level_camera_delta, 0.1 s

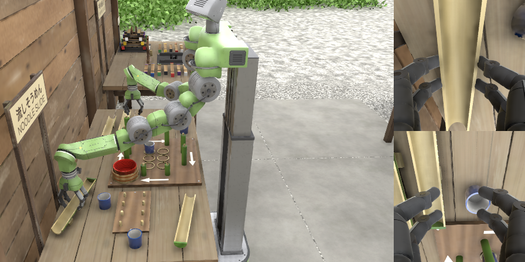R -363 955 2033, 0 100 0, 100 0 8, 51, tips 19 -33 147, 18 34 146, -18 34 146, -18 -34 147. L -505 1035 1245, 0 100 0, 98 0 -18, 43, tips 19 28 147, 18 -30 146, -18 -31 146, -18 29 146. Base. Camera 1086, 1 47 88, 100 -3 0

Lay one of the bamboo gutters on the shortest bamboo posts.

R500500500500500500501i500501500m500500500r500500500 L499499501500500500485t500489496i500515496m500516496r500485496 B500500500
